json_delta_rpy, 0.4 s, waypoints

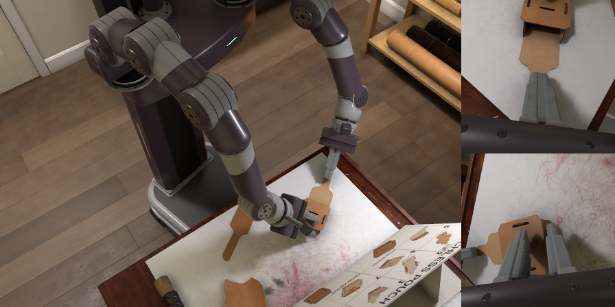R 559 -102 804, 35 51 -79, 29 -86 -43, 24. L 499 58 790, 25 -75 -62, -95 -31 0, 0. Base. Camera 832 -577 1880, -44 38 -81, 73 68 -8

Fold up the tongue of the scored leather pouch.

{"right": {"position": {"x": -1.3, "y": 0.8, "z": -3.0}, "rotation": {"roll": -0.3, "pitch": 0.1, "yaw": 0.0}, "grip": 0.24}, "left": {"position": {"x": 3.9, "y": -10.1, "z": 6.0}, "rotation": {"roll": -0.2, "pitch": -0.2, "yaw": -0.5}}, "base": {"forward": -0.2, "left": 0.1, "turn_left": 0.0}}
